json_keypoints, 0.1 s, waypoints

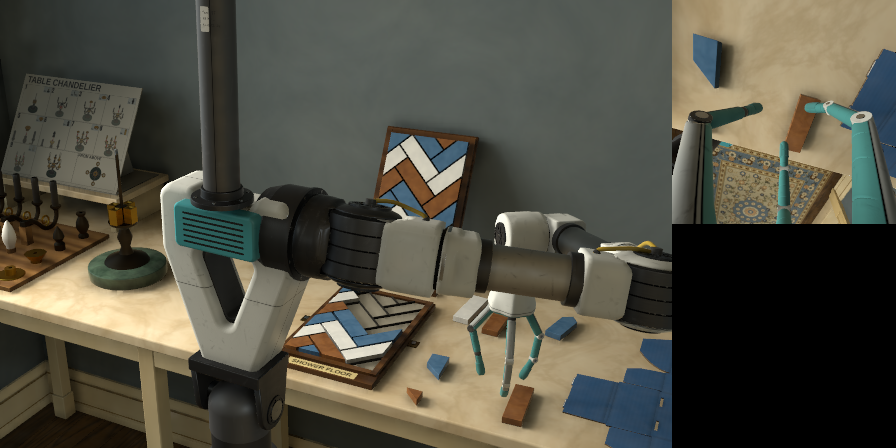R 397 -325 47, -2 2 -100, -18 -98 -1, 74, tips 0 -44 200, 37 21 200, -37 22 199. Base. Camera -945 -665 916, 82 42 -38, 46 -89 0
{"arm": {"points": [399.1, -327.3, 167.4, 405.5, -279.0, 48.0, 388.5, -371.5, 46.8], "thumb": [0.0, -43.8, 199.7], "index": [37.5, 21.4, 199.8], "middle": [-37.4, 21.9, 199.3]}, "base": [0.0, 0.0, 0.000]}

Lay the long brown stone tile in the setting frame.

{"arm": {"points": [387.1, -369.9, 148.6, 382.2, -322.5, 28.9, 389.9, -415.9, 28.3], "thumb": [0.0, -43.6, 199.7], "index": [37.8, 21.5, 199.8], "middle": [-37.7, 22.0, 199.4]}, "base": [-0.1, -0.2, 0.000]}
